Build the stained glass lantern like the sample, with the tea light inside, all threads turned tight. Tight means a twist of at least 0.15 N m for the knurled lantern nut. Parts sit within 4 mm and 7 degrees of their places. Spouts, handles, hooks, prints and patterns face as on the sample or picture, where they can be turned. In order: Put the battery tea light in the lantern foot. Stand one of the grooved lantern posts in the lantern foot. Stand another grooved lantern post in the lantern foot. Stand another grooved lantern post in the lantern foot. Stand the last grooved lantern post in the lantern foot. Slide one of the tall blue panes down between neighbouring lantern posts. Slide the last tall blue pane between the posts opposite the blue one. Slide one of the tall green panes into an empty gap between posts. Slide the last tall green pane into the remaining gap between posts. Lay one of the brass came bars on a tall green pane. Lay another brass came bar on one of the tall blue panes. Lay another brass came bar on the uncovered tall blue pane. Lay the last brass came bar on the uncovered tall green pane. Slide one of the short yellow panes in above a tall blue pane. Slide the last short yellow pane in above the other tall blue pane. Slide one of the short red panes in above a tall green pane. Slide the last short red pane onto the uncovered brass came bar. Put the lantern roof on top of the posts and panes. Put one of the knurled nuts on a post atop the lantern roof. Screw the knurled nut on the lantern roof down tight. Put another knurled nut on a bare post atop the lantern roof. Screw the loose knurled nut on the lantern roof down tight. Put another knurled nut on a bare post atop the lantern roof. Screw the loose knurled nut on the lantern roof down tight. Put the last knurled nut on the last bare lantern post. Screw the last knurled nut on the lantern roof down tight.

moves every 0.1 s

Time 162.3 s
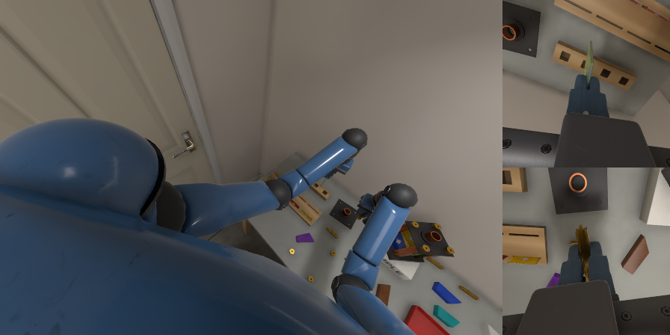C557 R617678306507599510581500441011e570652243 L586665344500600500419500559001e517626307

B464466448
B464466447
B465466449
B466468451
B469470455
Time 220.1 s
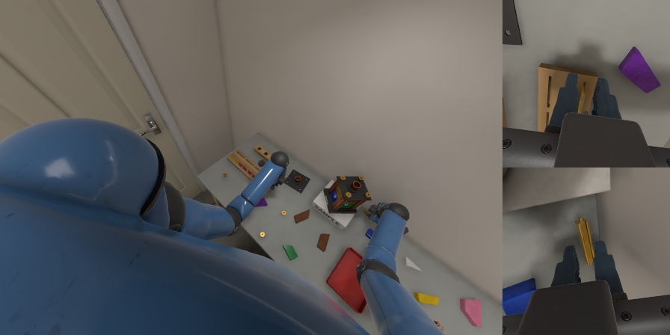C557 R657719318525593528563463568021e588643248 L531703352500600500428500430020e480653291

R500501500
R501503501
R501504502
R501505501
R501505501
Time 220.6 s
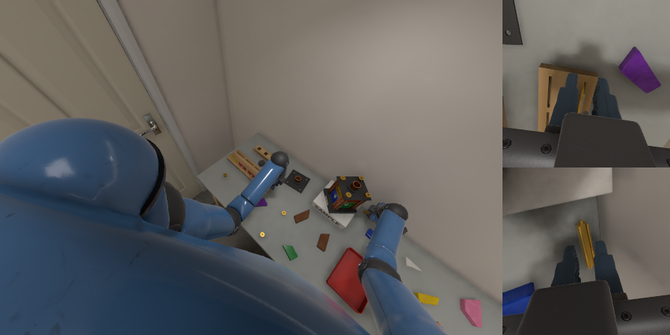C557 R658721319525593528563463569021e589642249 L531703352500600500428500430020e480653291

R502504501
R502504502
R501505502
R501505501
R501504501
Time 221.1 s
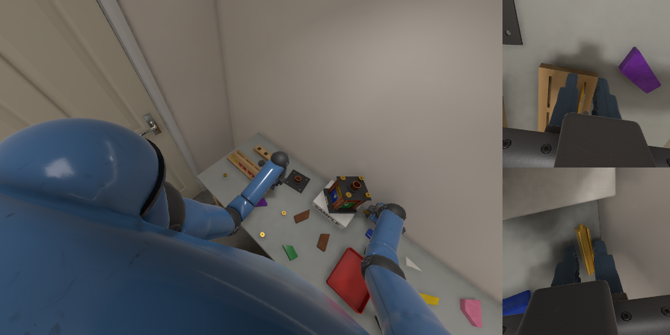C557 R659724320525593528563463569021e591640251 L531703352500600500428500430020e480653291

R501502501
R500501500
hold
hold
R500499500500500500479
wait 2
